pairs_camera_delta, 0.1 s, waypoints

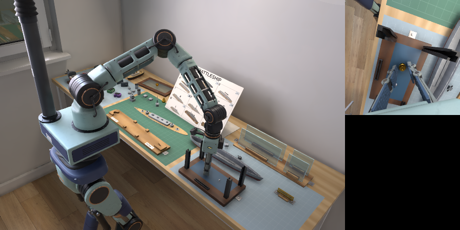R 153 231 1286, -4 83 55, 24 -53 82, 33. Base. Camera 936, 4 -83 -55

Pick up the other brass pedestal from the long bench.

position x=-1 y=-27 z=-21 rotation rx=-0.3 ry=-0.2 rz=+0.3 grip=+2 | base forward=+0 left=+0 turn_left=+0.0
